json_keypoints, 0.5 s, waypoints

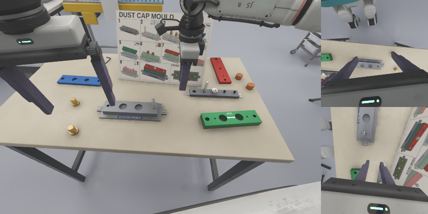R 528 -166 117, 0 0 -100, 97 -24 0, 40. L 380 130 228, 0 0 -100, 0 100 0, 128. Base. Camera 145 -13 467, 62 -11 -77, -18 -98 0
{"right": {"points": [527.9, -166.5, 237.3, 498.9, -159.3, 117.3, 557.0, -173.5, 117.3]}, "left": {"points": [380.1, 130.1, 348.0, 380.0, 204.0, 227.9, 380.1, 56.0, 228.1]}, "base": [0.0, 0.0, 0.000]}

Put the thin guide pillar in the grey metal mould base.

{"right": {"points": [561.0, -291.2, 230.7, 531.9, -284.4, 110.7, 589.9, -298.7, 110.8]}, "left": {"points": [380.0, 129.9, 348.0, 380.0, 203.9, 228.1, 380.1, 55.9, 228.0]}}
